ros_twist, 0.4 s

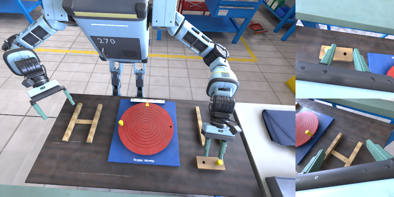R 499 -197 152, 57 51 -64, 66 -75 0, 110. L 634 479 102, 77 -8 -64, -10 -99 0, 46. Base. Camera 773 209 670, -57 -2 -82, -6 100 2

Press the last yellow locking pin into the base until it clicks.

right_twist: {linear: {x: 0.000, y: 0.000, z: 0.000}, angular: {x: 0.00, y: 0.00, z: 0.00}}
right_gripper: {position: 0.110}
left_twist: {linear: {x: 0.033, y: 0.092, z: -0.013}, angular: {x: 0.01, y: 0.02, z: 0.15}}
left_gripper: {position: 0.046}
cmd_vel: {linear: {x: 0.000, y: 0.000}, angular: {z: 0.000}}
